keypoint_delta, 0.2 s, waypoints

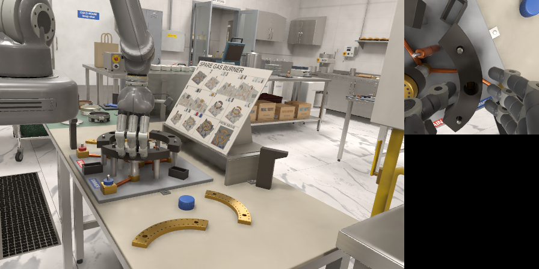R -172 290 865, 0 100 -4, 5 -4 -100, 51, tips 0 -38 176, 30 35 178, 0 36 178, -30 34 178. Base. Camera 405, 2 27 96, 100 -8 0

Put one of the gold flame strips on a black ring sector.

R508468497501500505501500496t500498500i500502500m500501500r500503500 B500500500
